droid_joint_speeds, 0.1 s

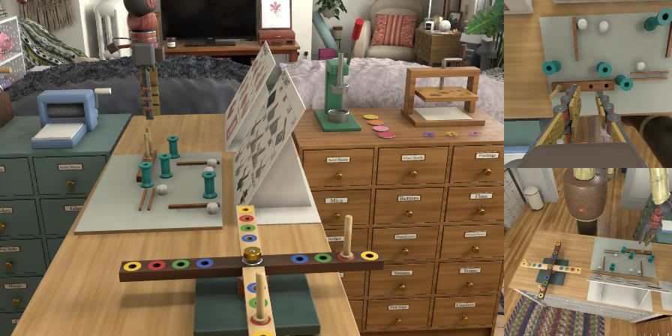R joints -50 39 34 74 -1 33 50, 440 485 179, 1 -1 -100, 2 -100 1, 27. Torso joints 429. Base. Camera 659 -956 574, 3 93 -37, 100 -4 -1

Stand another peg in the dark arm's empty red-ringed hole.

[-0.13, 0.23, -0.02, -0.17, 0.00, -0.04, 0.13, 0.80, 0.000, 0.000, 0.000, 0.00]
